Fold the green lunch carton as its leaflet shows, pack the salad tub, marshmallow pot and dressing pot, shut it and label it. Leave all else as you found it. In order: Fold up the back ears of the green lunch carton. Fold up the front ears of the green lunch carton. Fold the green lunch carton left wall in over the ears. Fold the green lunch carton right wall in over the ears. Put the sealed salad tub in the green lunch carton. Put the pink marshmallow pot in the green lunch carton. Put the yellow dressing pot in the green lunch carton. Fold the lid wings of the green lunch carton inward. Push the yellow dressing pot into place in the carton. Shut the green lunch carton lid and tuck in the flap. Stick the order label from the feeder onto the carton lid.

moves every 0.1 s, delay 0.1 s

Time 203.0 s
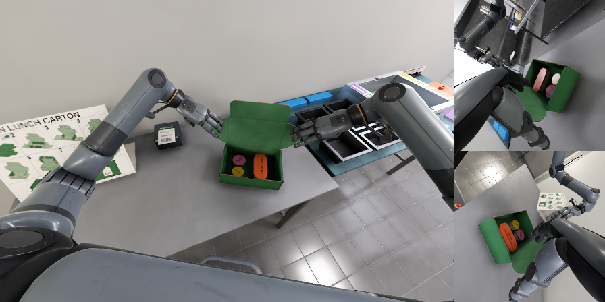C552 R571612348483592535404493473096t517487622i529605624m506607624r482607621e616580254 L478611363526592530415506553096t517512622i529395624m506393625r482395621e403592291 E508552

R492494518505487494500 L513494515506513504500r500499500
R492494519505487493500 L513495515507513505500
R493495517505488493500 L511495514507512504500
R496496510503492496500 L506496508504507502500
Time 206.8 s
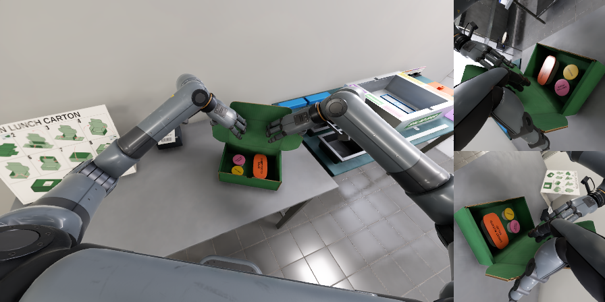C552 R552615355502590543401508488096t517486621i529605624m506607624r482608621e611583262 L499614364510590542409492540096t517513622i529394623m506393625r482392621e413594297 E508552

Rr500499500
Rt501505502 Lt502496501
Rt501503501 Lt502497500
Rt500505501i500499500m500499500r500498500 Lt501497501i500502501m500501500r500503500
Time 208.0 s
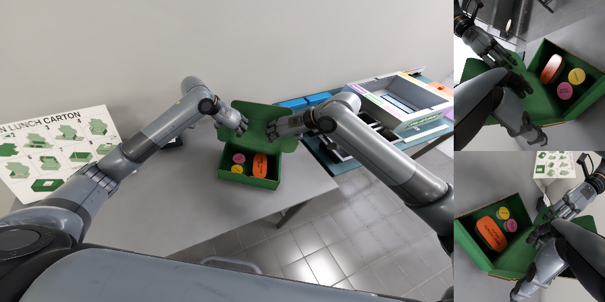C552 R548615352512590541401508511082t515486621i527585625m506584625r484587621e612585259 L502614363504590543404492527074t515507623i527418625m506416625r484412621e414596296 E508552

R495500501501506500500t502506502m500499500r501493500 L505501499t502472502i500506500m500500499r500501500
R496501503500502500500t502517504i500493500m500496499 L505501501t502472501i499510500m500504500
R497501504t502527505i499488499m500494499 L504501502t501478498i499510498m500506499r500502500
R497501504500499501500t501528505i499488499m500494499 L504501502499501500500t501484496i499509498m500509499r501507500
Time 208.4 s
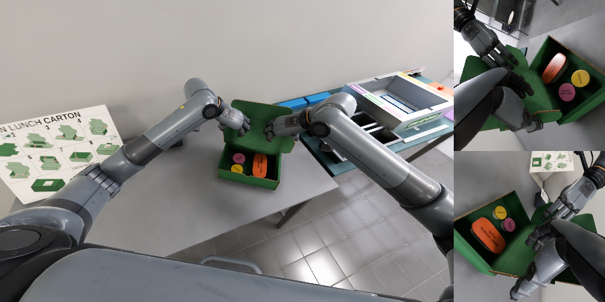C552 R546615352514590540402508516072t516492623i527580625m506581624r485579621e611586259 L504614363502590543403492521047t517483626i526423625m506415624r484414621e415597296 E508552

R497501503500498501500t501527502i499486498m500490499r500498500 L505500502t502479493i499515497m500515498r501509500
R498501503t501519500i499490498m500491499r501493500 L504500501500501499500t500510499i501493501m500501501r500503500
Rt501513498r501493500 Lt499517500
R499500500t501510497i500496499m500495499r501492500 L501499500500501500500t499523501
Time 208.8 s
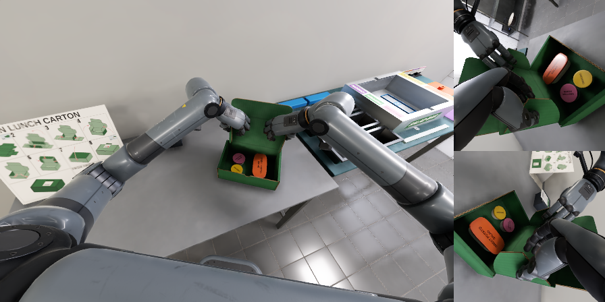C552 R546615353513591540401508515033t517518627i525564622m506570623r485575621e610586260 L505615363503590543403493522033t518476623i526429624m506425624r485421621e416596297 E508552

Rt501509497i500497499m500496499r501494500 Lt499514499
Rt501518494i498482498m500480499r501492500 Lm500499500
R500500500t500509496i499487500m500484500r501488500 Lt499502500
R500500500t500502498i499492501m500488501r501484500 Lt499498501
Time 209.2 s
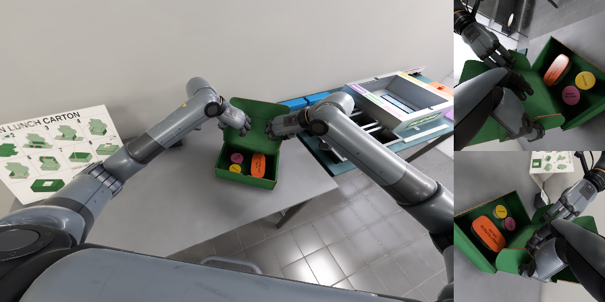C552 R546616353513591540401508515013t518527623i524554622m506559623r486566621e610586260 L505615363503590543403492523060t517496622i527420625m506420625r484419621e417596297 E508552

R499499502t500498500i500498502m500495501r502483500 L502500499t500495501
R498499503500499499500t500497501i500500502 L503500500500501500500t500493501
R497500503t499499501 L503500501500502500500t501491500
R497500504500499500500t499499500 L504500502500502500500t501491500
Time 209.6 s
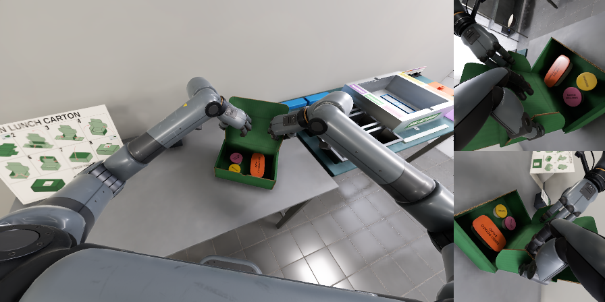C552 R545616354513590541401508514010t518524623i524550624m506550624r487549621e610586261 L506614363503590543403492524058t516494623i527420625m506420625r484419621e417596298 E508552

R497500504500498500500t499507501i501515501m500514501r499516500 L504501502t501491500
R497500503500497500500t499503500i502521501m500521502r498523500 L503501501500502500500t500491500
Rt499498500i502527501m500524501r498524501 L502501501t500492500
Rt499489500i502520500m500520500r498517500 Lt500493500
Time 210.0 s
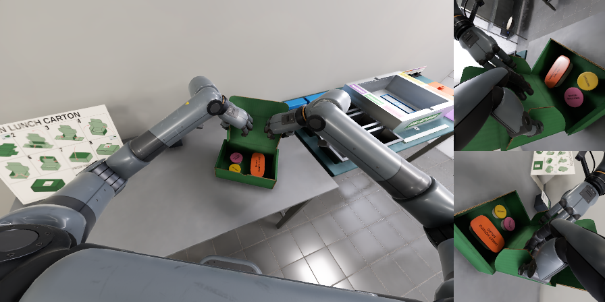C552 R544615356512590541401508511025t517523624i525564625m506565625r486564621e609586263 L508614364504590543404492526052t516489623i527420625m506420625r484419621e418596298 E508552

Rt500489499r499510500 Lt501494500
R500500500t500491499r499508499 Lt501494500
R500500501500499500500 L501500500500501500500
R500501501t500499499 L502500500500502500500
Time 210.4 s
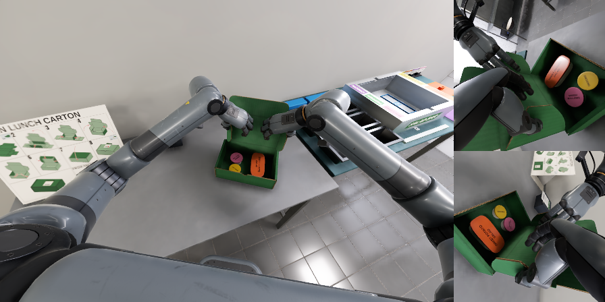C552 R544615356512590541401508511054t517509623i527580625m506580625r485578621e609586263 L508615364504590543404492527050t517486624i527420625m506420625r484419621e419596299 E508552

Rt500502500 Lt501496500
Rt500503500
Rt500504500 L501500500t500497500
Rt500505500
Rt500505500 Lt500498499
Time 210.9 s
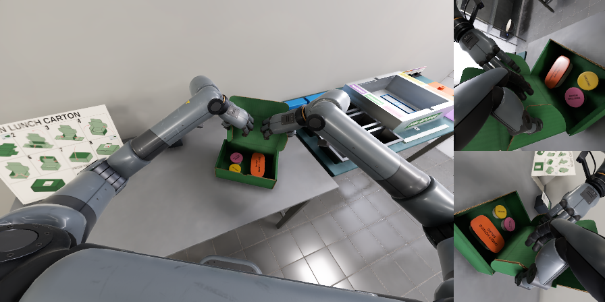C552 R544616356512590541401508510055t517509623i527580625m506580625r484580621e609586263 L508615364505590543404492528049t517486624i527420625m506420625r484419621e419595299 E508552

R502500497t500500501i501506500m500506500r499506500 L497500498t500502500i500496500m500496500r500496500
R507500488t500498500i501507500m500507500r499507500 L489500491500499500500t500506500i501493500m500493500r499494500
R512499479500502501500t500497500 L481499485500498500500t499507500
R515497474499503502500t501497500 L477498482498497499500t499506500
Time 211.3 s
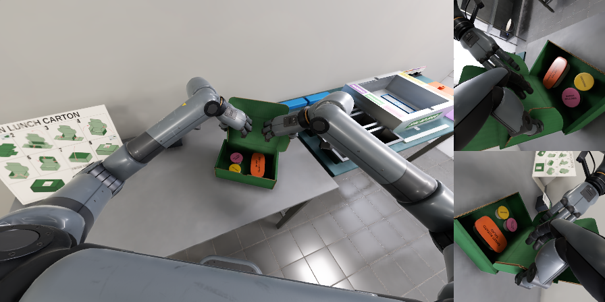C552 R546616352512590541401508510061t516508623i527586625m506586625r484586621e610586260 L505615361505590543404492527058t517490624i527415625m506415625r484415621e417596297 E508552

R516496471497504504500 L475496479496496498500
R517495469494507507500t500499500 L472494477492494496500t500502500r500499500
R517494469493509510500 L472493478489491493500t500500499
R514495474494509511500 L477494482489490491500t500499500
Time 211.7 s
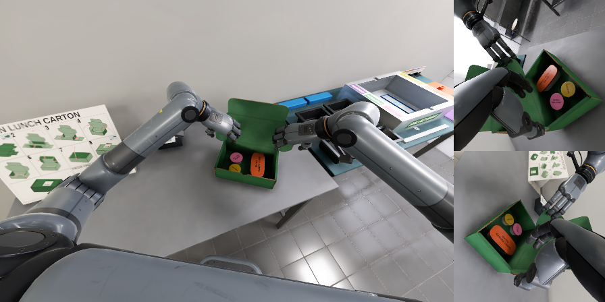C552 R553614339507593535402500519064t517506623i527587625m506587625r484587621e617583247 L493613352506593535402499520065t516495624i527413625m506413625r484413621e407598289 E508552

R512496479494510512500 L481496485490490491500
R511496482495510512500 L483496487491489491500
R512496482495510512500 L483496487491489491500
R511496481495510512500 L483496487491490491500
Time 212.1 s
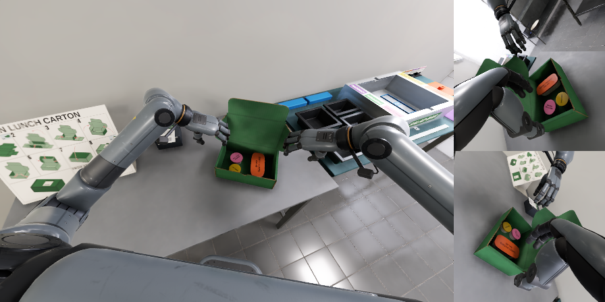C552 R558612330494596527407485534064t517506623i527587625m506587625r484587621e620582232 L485611345516596523401515503064t517494624i527413625m506413625r484413621e400601278 E508552

R509497484496509510500 L486497489492491492500
R505499492497505505500 L492499494
hold
hold
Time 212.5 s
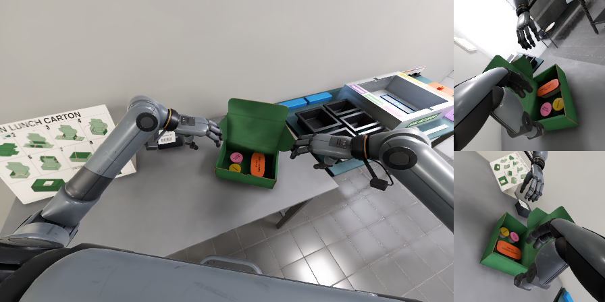C552 R561611324486596524414476544064t517506623i527587625m506587625r484587621e620582223 L481610341522596517403524491064t517494624i527413625m506413625r484413621e397603269 E508552

R500501501500500500500
R500500499
hold
hold
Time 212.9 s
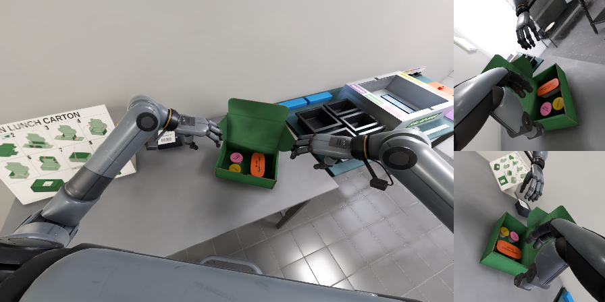C552 R561611324486596524414476544064t517506623i527587625m506587625r484587621e620582222 L481610341522596516403524492064t517494624i527413625m506413625r484413621e396603269 E508552

hold
L501500500
hold
hold
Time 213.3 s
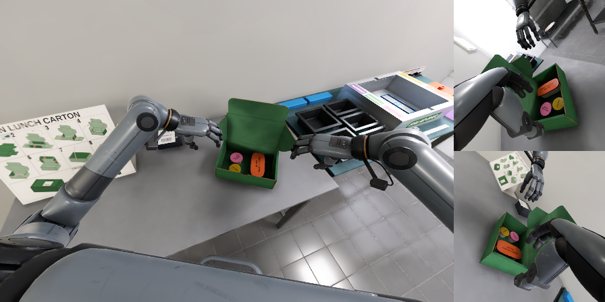C552 R561611324486596523414476544064t517506623i527587625m506587625r484587621e620582222 L481610341522596516403524492064t517493624i527413625m506413625r484413621e396603269 E508552

hold
hold
R494491507500503507500t500499500i500501500m500501500r500501500 L485498515499499499500t500499500i500501500m500502500r500501500
R488483514501506514500t500493500i501507500m500507500r499507500 L470497529498497499500t500495500i500504500m500505500r500505500
R486480518501508517500t500492500i501508500m500508500r499508500 L463496535498497499500
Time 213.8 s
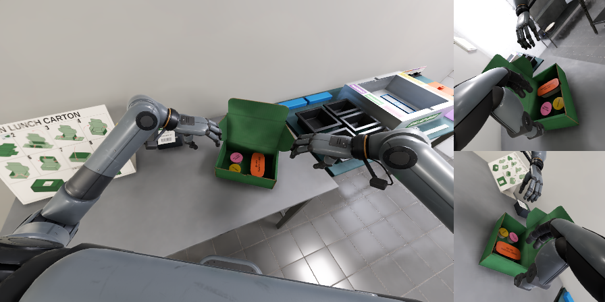C552 R560609325482595524415473546064t517506623i527587625m506587625r484587621e619583223 L478609344522596516403524491064t517493624i527413625m506413625r484413621e396602270 E508552

R485480518501508517500 L466496534498497499500i500504500
R486480516501508516500 L480496531498493499500t500495500
R487480515500508516500 L496496527498488498500t500499500
R487481516500507517500 L508497524498485497500t500496500i500502500m500502500e511505509
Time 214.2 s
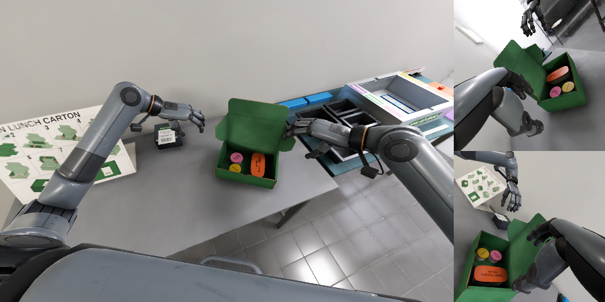C552 R553600333462588528431453555080t517499623i528595625m506595625r483595621e617589226 L466608358523596514405525483054t517488624i527417625m506418625r484418621e396599275 E508552

R486481516501507517500 L515497523499484496500t500501500i500501500m500501500
R485481516501508516500 L518498523499483496500m500499500
R485481516501508516500 L518497523499482496500t500502500i500499500m500499500
R485481516502508517500 L518497522498482495500
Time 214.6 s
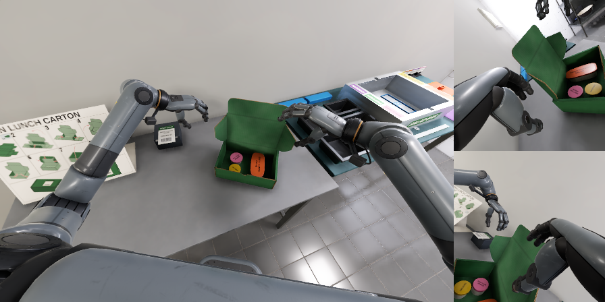C552 R546591340445576534451438562080t516498623i528595625m506595625r483595621e613595230 L471607369525595517413530461052t517487624i527419625m506419625r484418621e401601279 E508552

R484484517501509516500 L517497520499484496500
R479496523501510515500 L511499512500490498500
R473508528502512514500
R468514529503513513500
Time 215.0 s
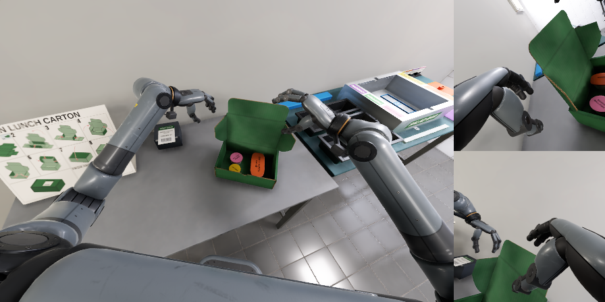C552 R538585349433561543476428566080t517498623i528595625m506595625r483595621e605603235 L477605377526594520425533443053t517488624i527418625m506418625r484418621e406603283 E508552

R468513527503512511500
R480509517501508507500
hold
hold
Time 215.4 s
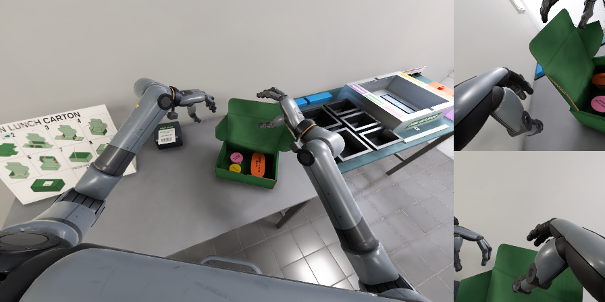C552 R527589361432549555499425566080t517498623i528595625m506595625r483595621e583619239 L478606377526594520425533442054t517488624i527418625m506418625r484418621e407603282 E508552

R502500499
hold
hold
R499500500 L498500500
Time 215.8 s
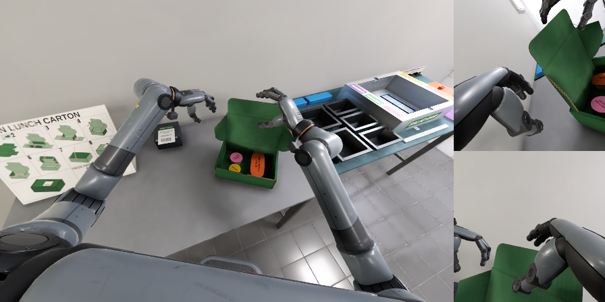C552 R527589361432548555500425566080t517498623i528595625m506595625r483595621e581619239 L477605377526594521425533442054t517488624i527418625m506418625r484418621e406603282 E508552

R499500500
hold
L500500500
hold
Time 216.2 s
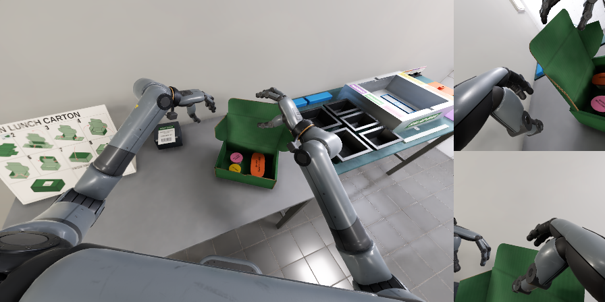C552 R526589361432549555500425566080t517498623i528595625m506595625r483595621e581619239 L477605377526594521425533442054t517488624i527418625m506418625r484418621e406603282 E508552

hold
R499504496
R498508492
R497507485
R495506479
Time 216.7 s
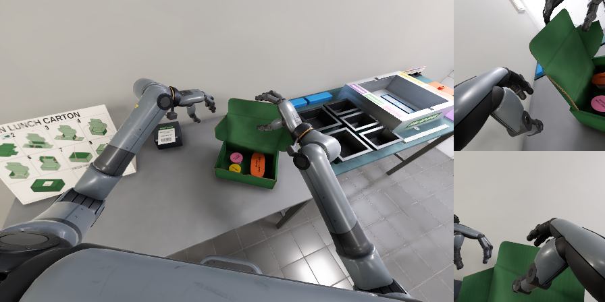C552 R526592358433549556500425566080t517498623i528595625m506595625r483595621e581620237 L477605377526594520425533442054t517488624i527418625m506418625r484418621e406603282 E508552

R494507477
R494510478
R495514480m500498500
R496517482500499498500
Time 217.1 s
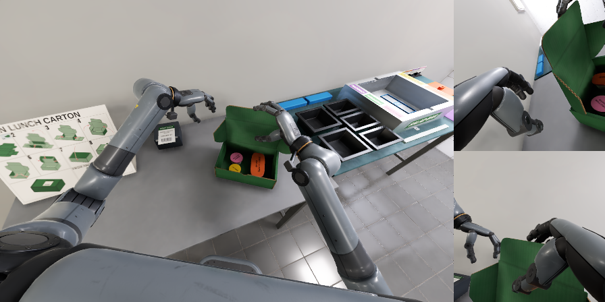C552 R524595349433548556500425566081t517498623i528595625m506596625r483595621e580621228 L477605377526594520425533442054t517488624i527418625m506418625r484418621e406603282 E508552

R498518485500498492500
R501519490499497487500i500498500m500496500e515493494
R502520495499497484500i500495501m500493500e515493499
R502522498500498483500i499492501m500490500e512494500
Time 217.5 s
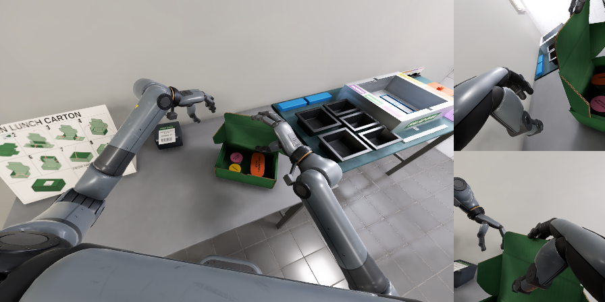C552 R523600343438555556489423563088t517498623i529602623m506603624r483596621e584619222 L477605377526594521425534442054t517488624i527418625m506418625r484418621e406603283 E508552

R502524500500498482500i499487502m500487500e509496500
R501527501498499482500i498484503m500484501e507497502
R501533503492499484500i498480504m500481501e505498505
R502537507486499487500i498477505m500479501
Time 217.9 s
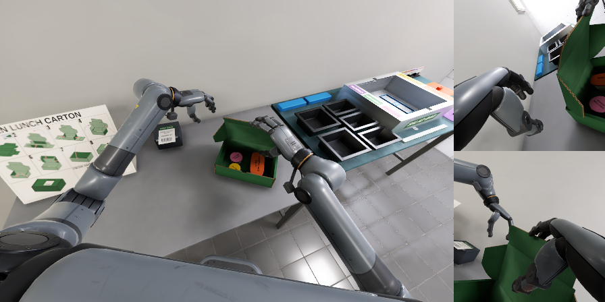C552 R524605341450564558470424558089t517498623i529604622m506604623r483595621e589616222 L477605378526594521425534442054t517488624i527418625m506418625r484418621e406603284 E508552

R506528515487500491500i498484502m500482500
R508519518490500494500i499493501
R506511513i501506499
Ri501510499m500505500r501495501
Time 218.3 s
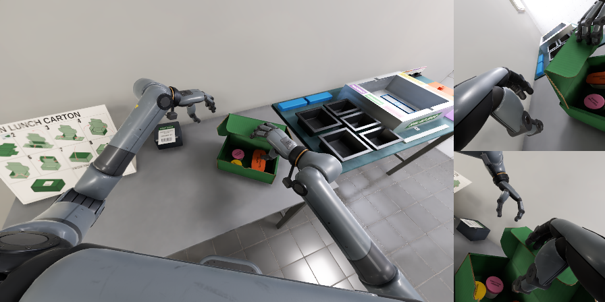C552 R526615345457576548461436567069t517498623i527583626m506584624r483601620e591615226 L477605377526594521425533442054t517488624i527418625m506418625r484418621e406603283 E508552

Ri501510499m500510501r501492502
Rm500511500r501491502
R501505502m500507500r501490502
Ri500501500r501490502
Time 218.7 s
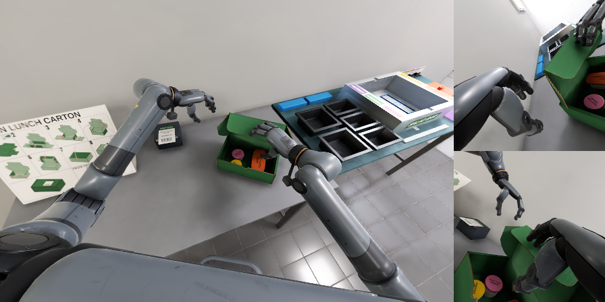C552 R526615345457577548461437567079t517498623i528594625m506593624r483600620e592615228 L477605377526594521425533442054t517488624i527418625m506418625r484418621e406603283 E508552

R503503499496499498500t500506500i500496500m500494500r501492501
R508497490494495496500t500511500i499491500m500488500r501488501
R513491485492491495500t500513500i499489500m500488500r501488500
R517487485491488494500t500504500i500499500m500499500r501489500
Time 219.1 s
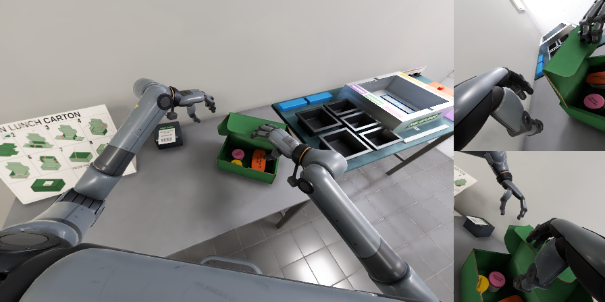C552 R528614342458580542455441567066t517505623i527588625m506587624r483594621e596612228 L477606377526594521425533442054t517488624i527418625m506418625r484418621e407603282 E508552

R522486488491488494500t501511500i500495500m500498500r501490500
R528488492492491494500t501519498i499490499m500495499e532460507
R535491494492495493500t502525497i499485499m500491499e523467501
R542493496493498493500t500495500i500499500m500499500
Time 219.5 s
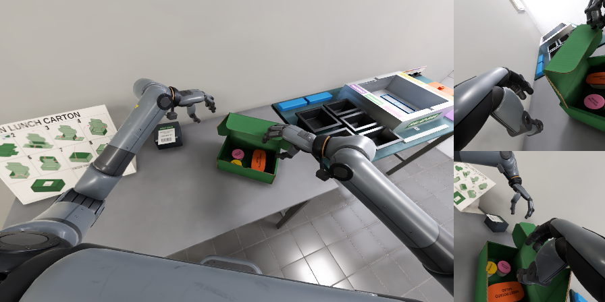C552 R538610336461588526440454565043t517520623i526579625m506581624r484584621e612595231 L477606377526594521425533442054t517488624i527418625m506418625r484418621e406603282 E508552

R546495498494500494500i500505500
R548497499494502494500t499484502
R545497501494503494500
R538496504495504494500
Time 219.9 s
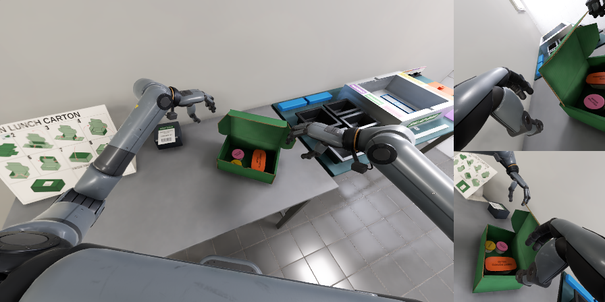C552 R559608335470593518437466569052t517513624i527581624m506582624r484582621e619584228 L477605377526594521425533442054t517488624i527418625m506418625r484418621e406603282 E508552

R529497510498508495500
R517498519501512497500
R509499526503515498500
R506499528504517498500
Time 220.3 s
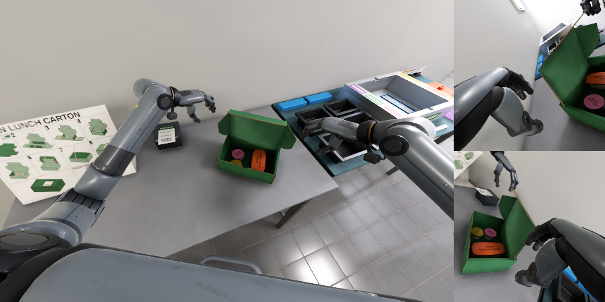C552 R570607341478595520445471578054t517512624i527582624m506582624r484582621e621580228 L477605377526594521425533442054t517488624i527418625m506418625r484418621e406603282 E508552

R505499528504517498500
R505498528505517498500
R503498524504514498500
R501499512503508499500
